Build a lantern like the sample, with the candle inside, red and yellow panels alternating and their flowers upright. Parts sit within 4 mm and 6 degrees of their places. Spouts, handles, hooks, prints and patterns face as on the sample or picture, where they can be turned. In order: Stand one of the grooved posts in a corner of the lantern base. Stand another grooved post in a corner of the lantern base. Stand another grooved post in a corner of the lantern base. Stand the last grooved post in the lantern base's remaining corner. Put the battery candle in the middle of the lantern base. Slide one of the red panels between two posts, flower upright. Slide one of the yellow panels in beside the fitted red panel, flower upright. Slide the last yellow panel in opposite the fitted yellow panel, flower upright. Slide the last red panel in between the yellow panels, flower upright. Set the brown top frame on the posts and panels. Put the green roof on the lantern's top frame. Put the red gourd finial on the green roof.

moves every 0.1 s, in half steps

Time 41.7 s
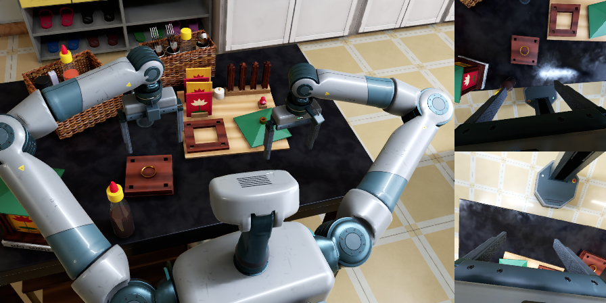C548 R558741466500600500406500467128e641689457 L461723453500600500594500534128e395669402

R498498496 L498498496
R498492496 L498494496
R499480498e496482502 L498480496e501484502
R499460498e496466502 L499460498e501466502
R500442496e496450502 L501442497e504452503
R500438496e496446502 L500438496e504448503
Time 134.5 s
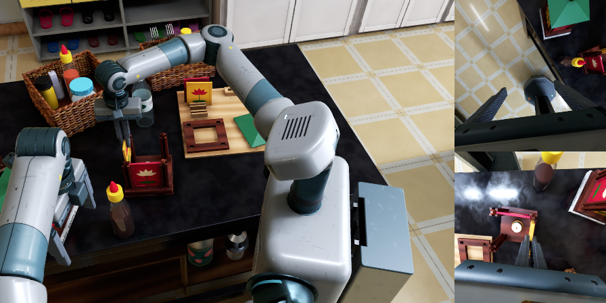C548 R433755480500600500400500490005e502693529 L431705371500600500516500599128e445651288

R504572498
R501554497
R503542496
hold
R503510496
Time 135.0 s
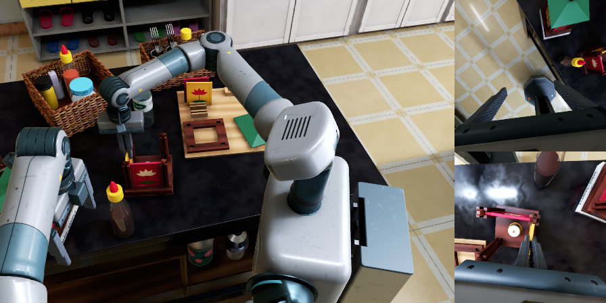C548 R433768479500600500401500490005e503698529 L431705371500600500516500599128e445651288

hold
hold
R502500499500500500513
hold
hold
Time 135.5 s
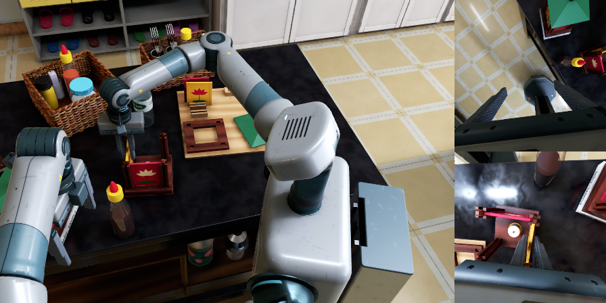C548 R433768480500600500401500490018e503698529 L431705371500600500516500599128e445651288

hold
hold
hold
R501476497
R502456499500500500497
R506434504
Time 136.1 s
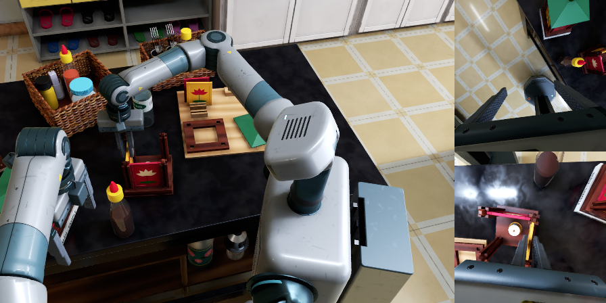C548 R433765480500600500401500490015e503697529 L431705371500600500516500599128e445651288

R513426514500504500500
R524432535500518500500
R536446556500532500500
R549466579502542499500e566490531
R555480591500546500500e578494533
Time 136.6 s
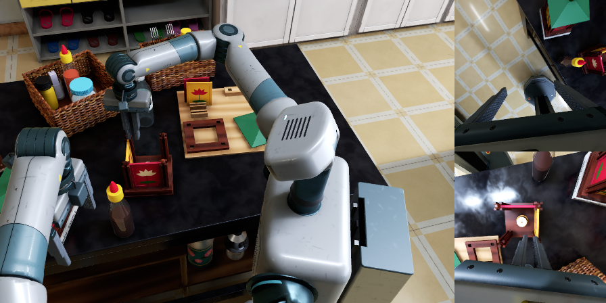C548 R439753490500600500400500508015e511693533 L431705371500600500516500599128e445651288

R558490597500548500500
R560494598500548500500
R559494596502548499500
R558492597502548499500
R558494597502550499500
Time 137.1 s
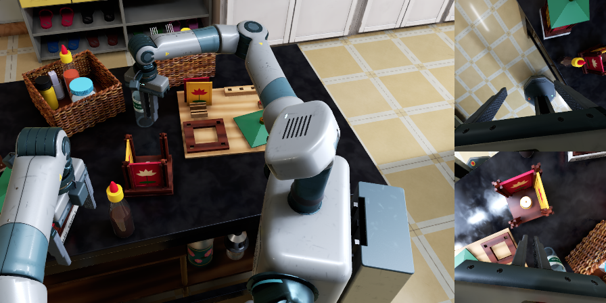C548 R451752511500600500409500541015e529694539 L431705371500600500516500599128e444651288

R558494597500550500500
R559494596500548500500
R559494596500548500500
R558494597502548499500
R558494597502548499500
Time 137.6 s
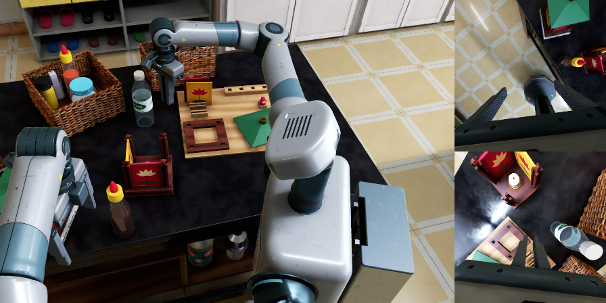C548 R463751531500600499429500570015e545697542 L431705371500600500516500599128e444651288

R558494597502548499500
R559494596502550499500
R559494596502550499500
R560494598502548499500
R561496599500548500500
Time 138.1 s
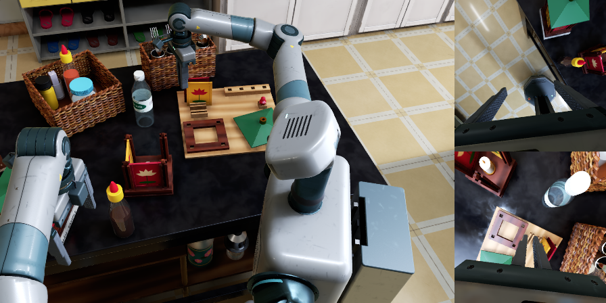C548 R473750550500600500455500589015e557698543 L431705371500600500516500599128e444651288

R562500601500548500500
R557508595503548501500
R552518584503546501500
R540532565503536501500
R532544547502526499500
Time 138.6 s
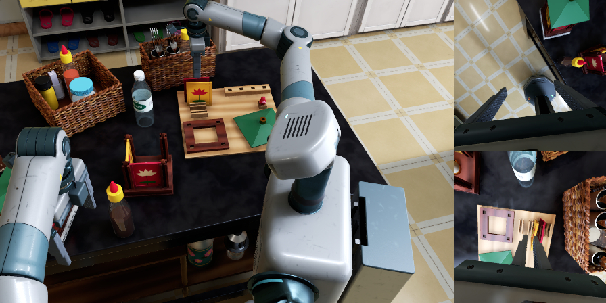C548 R485754570500600499488501599015e564699542 L431705371500600500516500599128e444651288

R518544529502514499500
R511538513
R506524504
hold
hold
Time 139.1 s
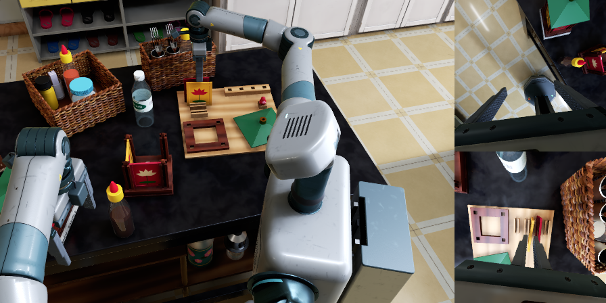C548 R486761573500600500492500600015e566700542 L431705371500600500516500599128e444651288

R501498497
R501498497
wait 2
R501510497
R501524497
R501544497
R501554497
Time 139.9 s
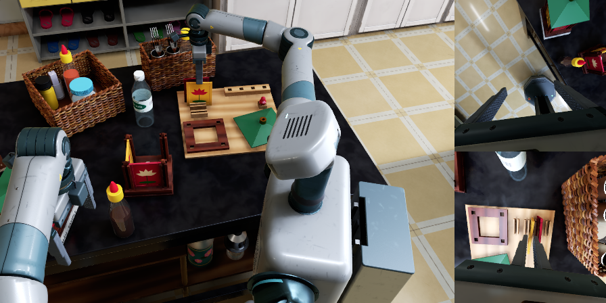C548 R486764573500600500492500600015e566700542 L431705371500600500516500599128e444651288

R501550497
R503540496
R503522496
hold
hold
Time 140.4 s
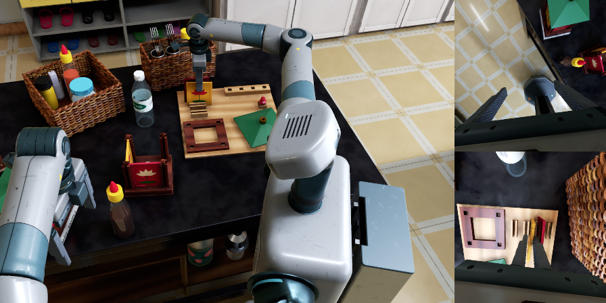C548 R486773573500600500492500600015e566701542 L431705371500600500516500599128e444651288

R502498499500500500485
hold
hold
hold
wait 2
R501476497
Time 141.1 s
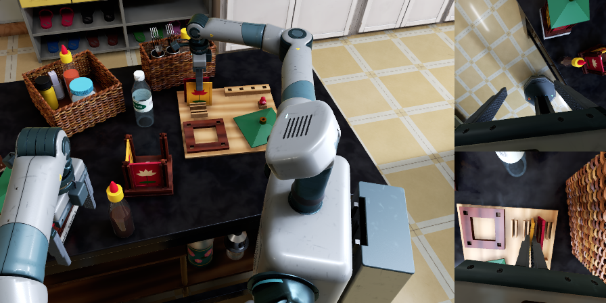C548 R486773573500600500492500600005e566701542 L431705371500600500516500599128e444651288

R502454495
R499428489501498502500
R496412478501492502500
R491410458500480500500
R486414438500466500500
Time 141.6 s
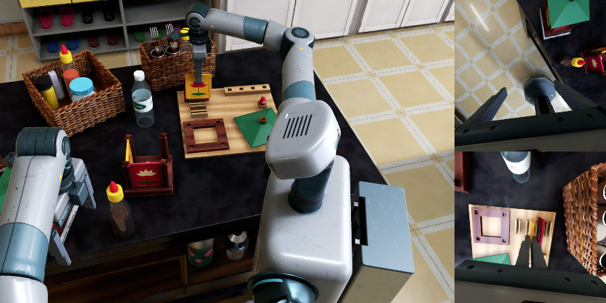C548 R485760570499600500488500599005e567700542 L431705371500600500516500599128e444651288

R481424418499456498500
R476430405499450498500
R475434397499450498500
R476440394500450500500
R476442394500450500500
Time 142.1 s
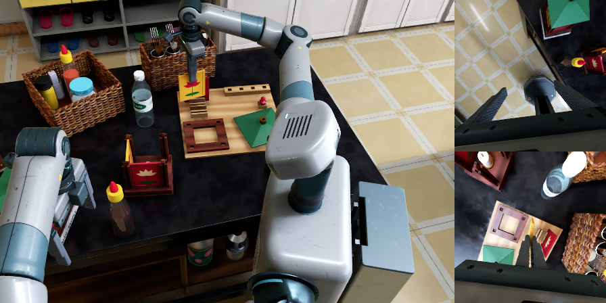C548 R480746552500600501456499590005e563699542 L431705371500600500516500599128e444651288

R476446394500450500500
R475450397499450498500
R475454397499448498500
R475456397497448499500
R475458397497450499500e445482497
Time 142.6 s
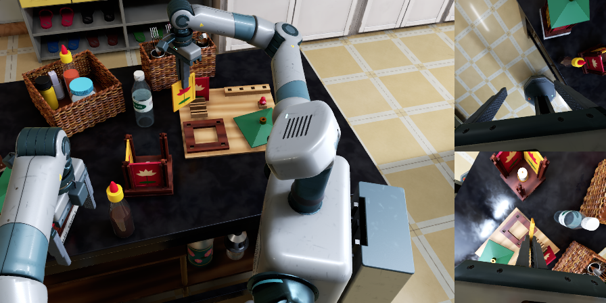C548 R475736531500600501426499568005e554697543 L431705371500600500516500599128e444651288

R476462399500450500500
R476466399500450500500
R476468399500450500500
R476472400499450498500
R476474400499450498500
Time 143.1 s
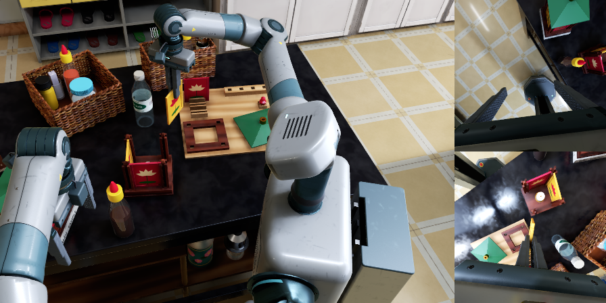C548 R470729512500600501408499540005e541693542 L431705371500600500516500599128e444651288

R476478400499450498500
R475482397498450501500e422480482
R474490395498452501500e421478478
R478502404500454500500
R481514418500458500500
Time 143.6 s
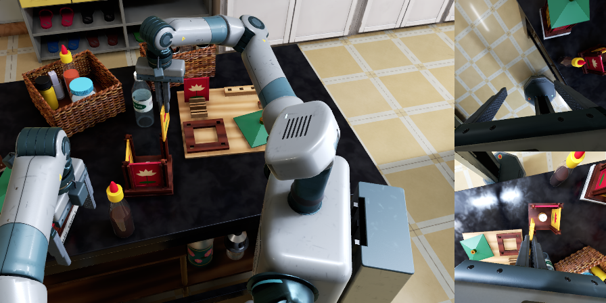C548 R464726490500600501400500502005e526689538 L431705371500600500516500599128e444651288

R488526443500472500500
R493530468
R499522485
R501512493498498501500
hold
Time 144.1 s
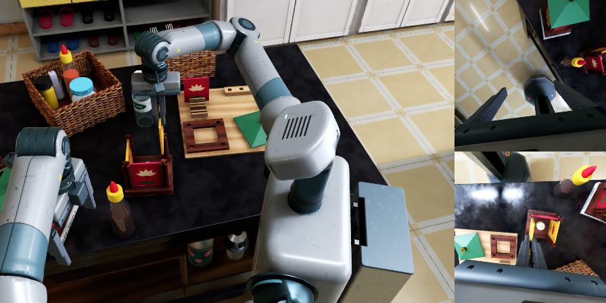C548 R462731482500600501401500490005e521690537 L431705371500600500516500599128e444651288

hold
hold
hold
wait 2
R503510496
R501520497
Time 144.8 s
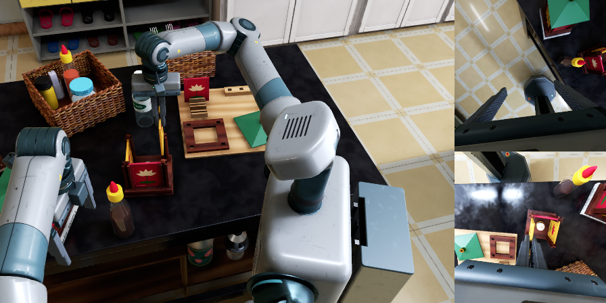C548 R462733482500600501401500490005e521691537 L431705371500600500516500599128e444651288

R501528497
R501526497
R503524496
R504522498
hold
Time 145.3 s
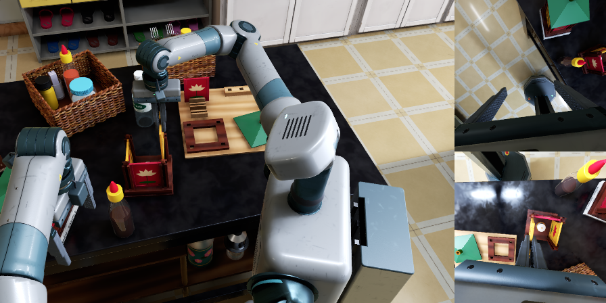C548 R462738483500600501401500490005e522693537 L431705371500600500516500599128e444651288

R503506496
hold
hold
R501498497
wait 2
R503514496
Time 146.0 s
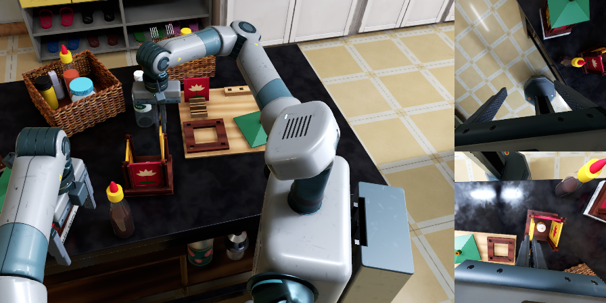C548 R462739482500600501401500490005e522693537 L431705371500600500516500599128e444651288

R503532496
R504558498
R502578499
R504590498
R504594498e508532503
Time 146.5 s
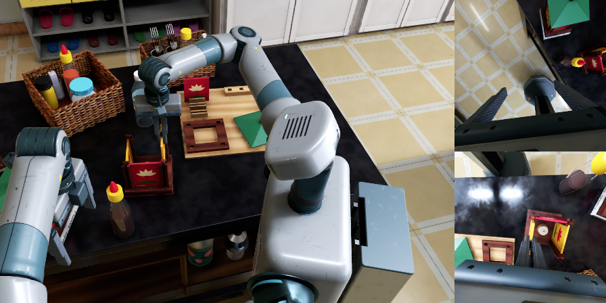C548 R462753483500600501401500490005e524698538 L431705371500600500516500599128e444651288

R504584498e504524500
R503572496
R503554496
R503540496
R502524499
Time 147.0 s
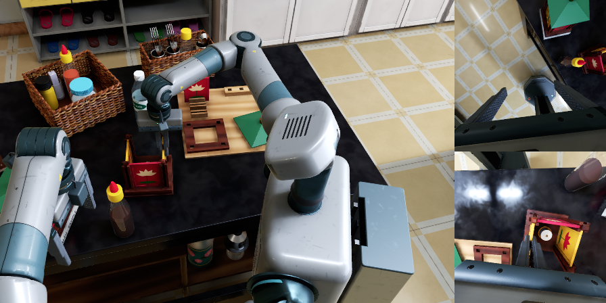C548 R462767482500600501401500490005e525703539 L431705371500600500516500599128e444651288

hold
hold
hold
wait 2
R503498496500500500513
hold
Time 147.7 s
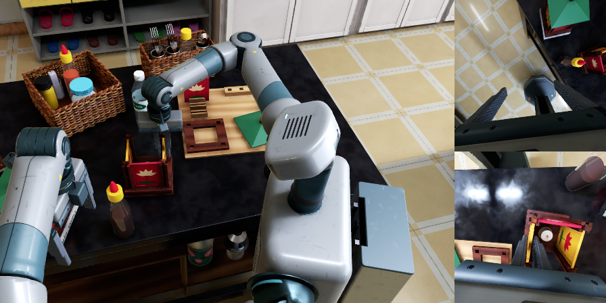C548 R462768483500600500401500490018e525703539 L431705371500600500516500599128e444651288

hold
R501498497
hold
hold
hold
R501478497
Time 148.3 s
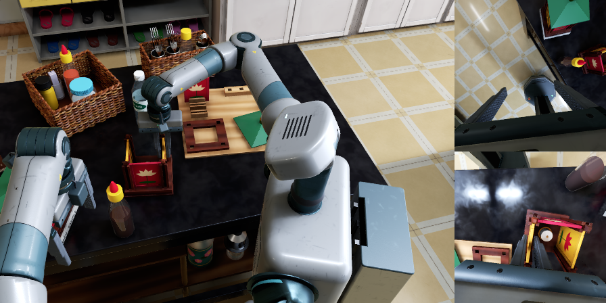C548 R462768483500600500401500490018e525704539 L431705371500600500516500599128e444651288

R502458499500500500504
R504436505500502500500
R507426514502506499500
R511434537502518499500
R515450559500532500500
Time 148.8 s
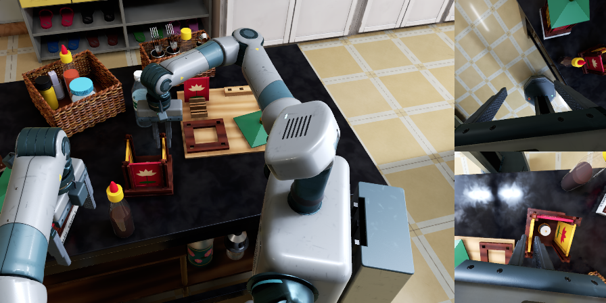C548 R462758484500600500400500492022e527700539 L431705371500600500516500599128e444651288

R520470583500542500500
R525482599500544500500
R529492606500546500500
R527496607501548502500
R526498605501548502500
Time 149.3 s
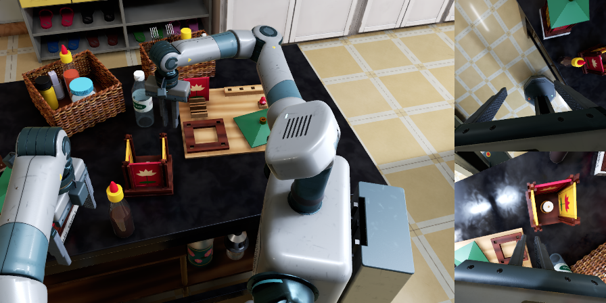C548 R466753503500600500402500521022e542699542 L431705371500600500516500599128e444651288

R526498605503548501500
R526498605502548499500
R526500605502548499500
R526500605500548500500
R526498605501548502500
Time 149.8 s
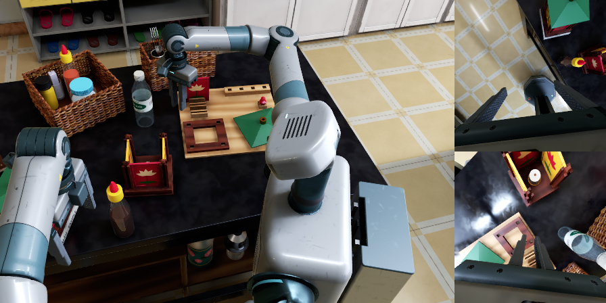C548 R472753527500600500417500556022e554700543 L431705371500600500516500599128e444651288

R526498605503548501500
R527498607503550501500
R526498605502548499500
R527498607500548500500
R527498607500548500500
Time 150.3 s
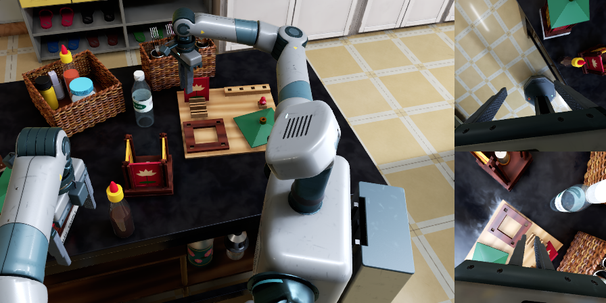C548 R477753550500600499442501581022e561700543 L431705371500600500516500599128e444651288

R528500609503546501500
R528504609503546501500
R527510607503546501500
R523520593502546499500
R519528575502540499500
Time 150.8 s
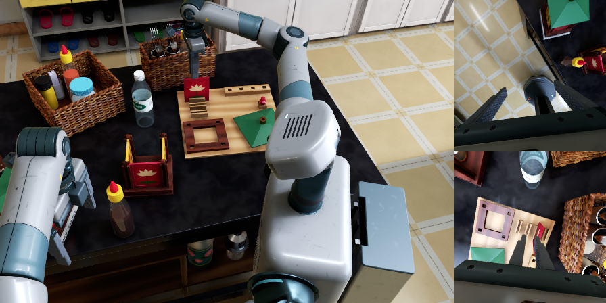C548 R482755572500600499472501596022e561700543 L431705371500600500516500599128e444651288

R513532549502528499500
R509530527
R505520511
hold
hold
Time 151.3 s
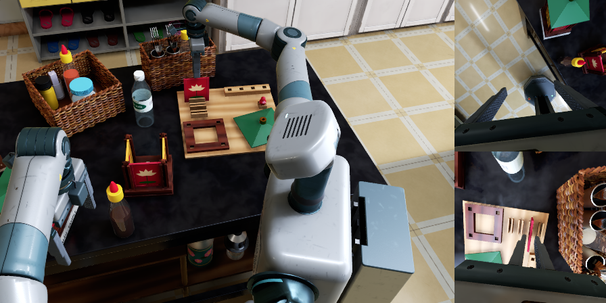C548 R483761579500600500484500599022e560700543 L431705371500600500516500599128e444651288

hold
hold
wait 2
R503510496
R502524495
R503544496
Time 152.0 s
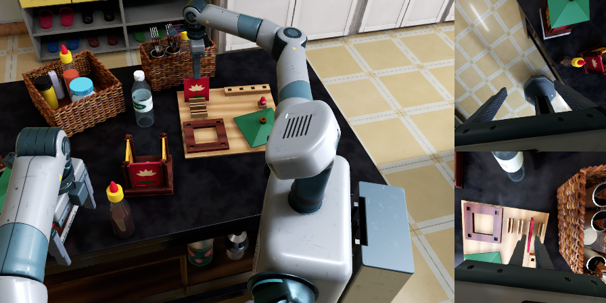C548 R483762579500600500484500599022e561701543 L431705371500600500516500599128e444651288

R501554497
R501550497
R501538497
R501522497
hold
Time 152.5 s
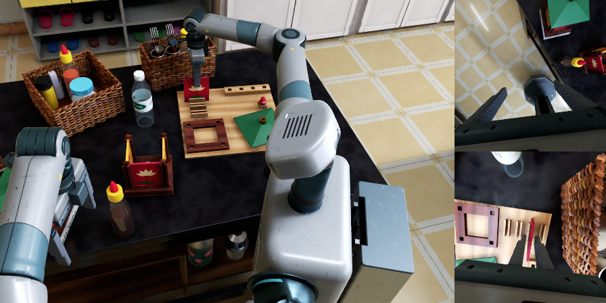C548 R483773579500600500484500599022e561702543 L431705371500600500516500599128e444651288

hold
R503498496500500500478
hold
hold
hold
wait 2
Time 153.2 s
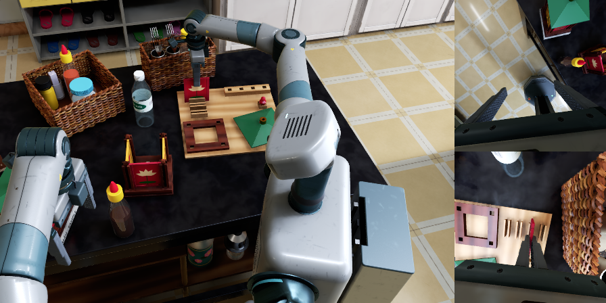C548 R483773579500600500484500599005e561702543 L431705371500600500516500599128e444651288

R501476497
R500454496
R494422483
R486402462
R473402431500502500500
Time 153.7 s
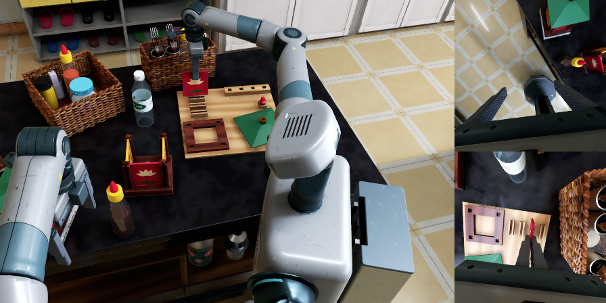C548 R482761576500600500484500599005e561701543 L431705371500600500516500599128e444651288

R460414404
R452430386
R447440377500502500500
R448444374
R447446372500504500500
